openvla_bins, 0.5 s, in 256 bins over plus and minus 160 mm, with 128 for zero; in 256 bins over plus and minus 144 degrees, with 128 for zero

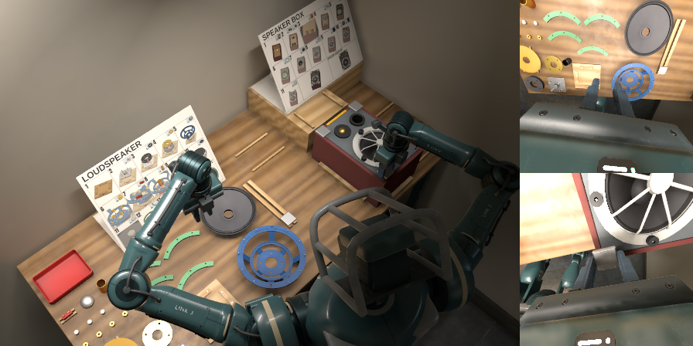R 393 -10 1551, 2 60 80, 72 -56 40, 39. L -149 107 1307, 0 58 81, 83 -46 33, 26. Base. Camera 1430, 0 -59 -81

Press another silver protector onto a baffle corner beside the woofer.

129 128 129 128 128 128 0 128 128 128 128 128 128 60 128 128 128
